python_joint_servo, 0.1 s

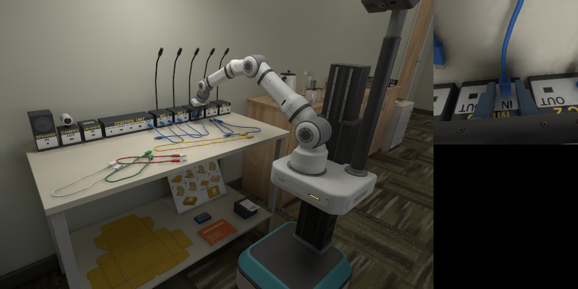R joints 87 50 67 -2 37 4, 98 -772 843, 0 -43 -90, 100 0 1, 28. Torso joints 385. Base. Camera 1000 507 1301, -60 -70 -38, -77 63 3
arm.servo_j([1.517, 0.877, 1.173, -0.031, 0.649, 0.078])
arm.gripper.move(0.028)
torso.move(0.385)
base.move(0.000, 0.000, 0.000)

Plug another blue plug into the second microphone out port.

arm.servo_j([1.509, 0.823, 1.219, -0.018, 0.657, 0.051])
arm.gripper.move(0.032)
